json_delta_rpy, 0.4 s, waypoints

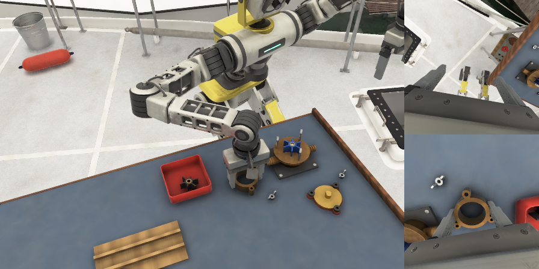R 414 -355 862, 0 1 -100, -28 -96 0, 70. L 459 131 1041, 0 0 -100, 0 -100 0, 110. Base. Camera 857 -721 1642, -61 34 -72, 55 83 -8

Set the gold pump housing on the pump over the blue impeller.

{"right": {"position": {"x": 0.2, "y": 2.7, "z": 55.0}, "rotation": {"roll": 0.0, "pitch": -0.2, "yaw": 0.0}, "grip": 0.54}, "left": {"position": {"x": -0.3, "y": 0.3, "z": 0.2}}, "base": {"forward": -0.1, "left": 0.0, "turn_left": 0.0}}
